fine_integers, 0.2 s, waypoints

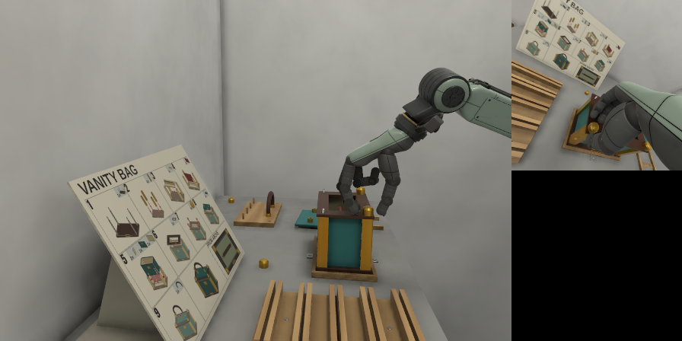R 671 166 155, 1 0 -100, 97 -24 0, 32, tips 18 29 148, 31 80 150, 8 80 150, -14 49 75. Base. Camera 746 968 373, 19 -97 -18, -98 -19 -1
67066,16587,15504,-24685,-19428,-112,3237,1789,2891,14846,3070,8042,14977,757,8034,15008,-1355,4879,7522,0,0,0

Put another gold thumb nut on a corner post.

67099,16600,15503,-24680,-19430,-103,3177,1887,3000,14854,3069,8119,14983,755,8092,15022,-1356,4820,7874,-6,-1,0
